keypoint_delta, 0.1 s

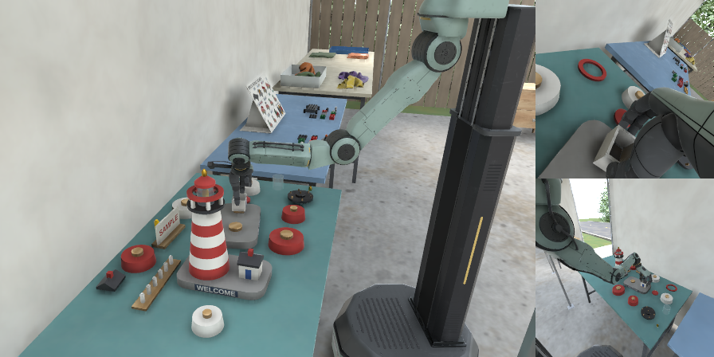R -99 722 1396, 1 100 1, 3 -1 100, 54, tips 20 18 149, 31 91 150, 8 91 150, -14 51 67. Base. Camera 810, 1 42 91, 100 -1 0

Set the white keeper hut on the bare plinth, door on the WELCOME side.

R500507500500500514499500485t501511499i499495500m500494499r500499501
